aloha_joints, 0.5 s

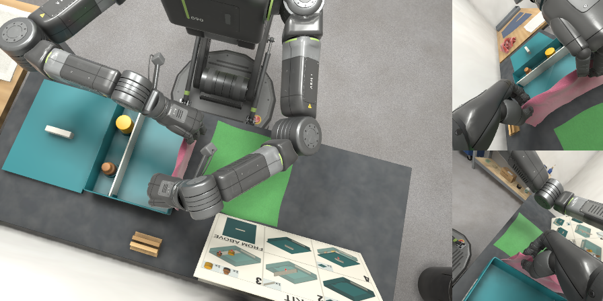R joints 101 32 -82 114 100 -59 -9, 394 26 132, 0 4 -100, 1 100 4, 0, tips 15 39 123, 22 52 126, 4 52 123, -13 47 122, -28 49 109. L joints 83 15 -48 70 86 -92 -42, 570 24 133, 0 2 -100, 1 100 2, 0, tips 16 -45 122, 20 -60 125, 4 -56 125, -13 -54 122, -28 -57 110. Torso joints 184. Base. Camera 649 187 982, -25 -6 -97, -26 96 0
[1.457, 0.260, -0.840, 1.222, 1.496, -1.609, -0.733, 0.00, 0.016, -0.045, 0.122, 0.020, -0.060, 0.125, 0.004, -0.056, 0.125, -0.013, -0.054, 0.122, -0.028, -0.057, 0.110, 1.756, 0.558, -1.436, 1.984, 1.744, -1.021, -0.151, 0.00, 0.015, 0.039, 0.123, 0.022, 0.052, 0.126, 0.004, 0.052, 0.123, -0.013, 0.047, 0.122, -0.028, 0.049, 0.109, 0.184, 0.000, 0.000, 0.000]

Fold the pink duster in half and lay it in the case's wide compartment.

[1.442, 0.119, -0.931, 1.132, 1.392, -1.536, -0.710, 0.00, 0.017, -0.056, 0.117, 0.020, -0.053, 0.123, 0.004, -0.053, 0.123, -0.013, -0.054, 0.122, -0.028, -0.057, 0.110, 1.603, 0.801, -1.433, 2.083, 1.767, -0.908, -0.368, 0.00, 0.016, 0.053, 0.118, 0.020, 0.039, 0.121, 0.004, 0.052, 0.123, -0.013, 0.048, 0.122, -0.028, 0.049, 0.109, 0.185, 0.000, 0.000, 0.000]
